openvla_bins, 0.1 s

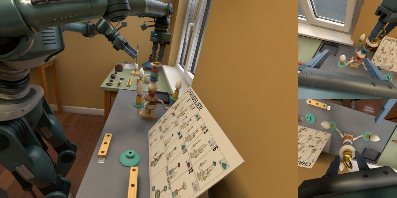R 40 -200 782, -13 90 42, -48 -42 77, 46. L -79 -248 876, 75 59 29, 1 43 -90, 110. Base. Camera 483, 12 -90 -42

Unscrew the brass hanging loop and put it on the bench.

128 128 128 122 165 144 106 128 128 128 128 128 128 255 128 128 128
